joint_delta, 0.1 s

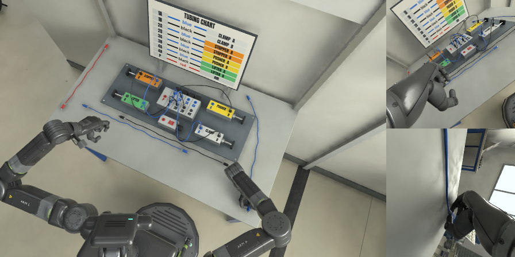R joints 102 40 -126 97 85 -114 104, 358 -359 823, -76 -21 -62, 34 -93 -10, 1, tips 18 35 106, 19 57 107, 6 45 65, -10 42 58, -22 41 53. L joints 102 99 -73 126 99 -71 23, 357 361 1026, -3 -18 -98, -99 17 0, 13, tips 18 -27 107, 18 -66 108, 7 -43 74, -10 -40 66, -22 -40 59. Torso joints 233. Base. Camera 178 -153 2094, 33 15 -93, 42 -91 0

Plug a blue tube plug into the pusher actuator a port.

R497500499500501502499499t503519488i504482489m500500498r499501498l500500499 L500500500500500500500499t500499500i500500500m500500499r500500500l500500500
